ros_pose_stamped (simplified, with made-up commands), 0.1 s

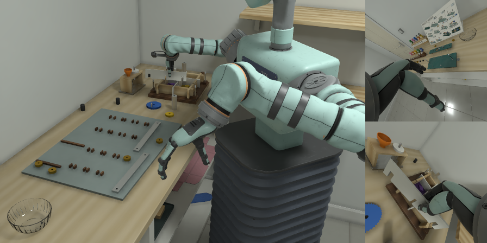R 94 -674 144, 1 1 -100, -48 -88 -1, 0, tips 14 32 104, 18 45 105, 5 44 106. L 484 315 361, 0 0 -100, -100 0 0, 81, tips 13 10 103, 18 -89 104, 3 -90 105. Base. Camera 773 913 828, -37 -79 -48, -91 42 2
right_pose: {position: {x: 0.0944, y: -0.6743, z: 0.1438}, orientation: {x: -0.969, y: 0.248, z: -0.004, w: 0.005}}
right_gripper: {position: 0.0000}
right_thumb: {thumb_x: 0.0136, thumb_y: 0.0319, thumb_z: 0.1044}
right_index: {index_x: 0.0185, index_y: 0.0447, index_z: 0.1050}
right_middle: {middle_x: 0.0048, middle_y: 0.0437, middle_z: 0.1058}
left_pose: {position: {x: 0.4840, y: 0.3149, z: 0.3611}, orientation: {x: 0.707, y: -0.707, z: 0.000, w: 0.001}}
left_gripper: {position: 0.0806}
left_thumb: {thumb_x: 0.0127, thumb_y: 0.0103, thumb_z: 0.1033}
left_index: {index_x: 0.0178, index_y: -0.0890, index_z: 0.1043}
left_middle: {middle_x: 0.0034, middle_y: -0.0895, middle_z: 0.1053}
base: {forward: 0.0000, left: 0.0000, turn_left: 0.000}

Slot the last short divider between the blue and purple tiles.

right_pose: {position: {x: 0.0513, y: -0.7059, z: 0.1421}, orientation: {x: -0.953, y: 0.302, z: 0.000, w: 0.001}}
right_thumb: {thumb_x: 0.0140, thumb_y: 0.0481, thumb_z: 0.0976}
right_index: {index_x: 0.0166, index_y: 0.0355, index_z: 0.1007}
right_middle: {middle_x: 0.0044, middle_y: 0.0358, middle_z: 0.1019}
left_pose: {position: {x: 0.4840, y: 0.3150, z: 0.3613}, orientation: {x: 0.708, y: -0.707, z: 0.000, w: 0.001}}
